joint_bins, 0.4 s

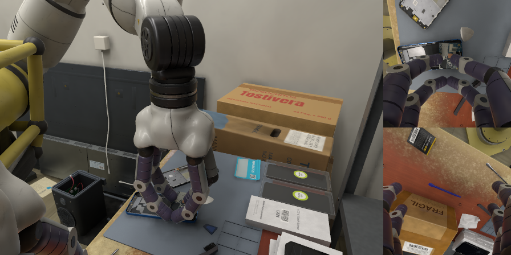R joints 14 120 18 131 -49 90 133, 386 -489 904, 0 0 -100, 0 100 0, 202, tips 29 -117 235, 29 116 235, -29 116 235, -29 -116 235. L joints 144 -8 -122 92 -33 62 46, 544 -144 799, 1 0 -100, 92 -39 1, 15, tips 29 19 235, 29 -22 235, -29 -11 233, -29 11 233. Torso joints 334. Camera 526 -598 1204, 10 89 -44, 99 -10 1

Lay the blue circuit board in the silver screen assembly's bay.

128 128 128 128 128 128 128 255 128 128 128 128 128 128 128 128 128 128 128 128 121 151 148 146 103 136 53 1 128 128 128 128 128 128 128 128 128 128 128 128 128
